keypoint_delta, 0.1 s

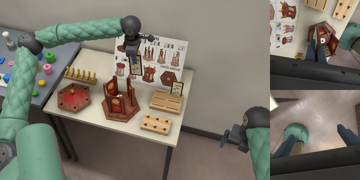R 363 896 435, 0 100 0, 87 0 -50, 110. L -16 916 933, 7 100 -1, -23 1 -97, 3. Base. Camera 1236, -1 78 63, 100 2 0

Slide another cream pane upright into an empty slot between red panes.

R500500500 L448489510502500503499501494 B500500500
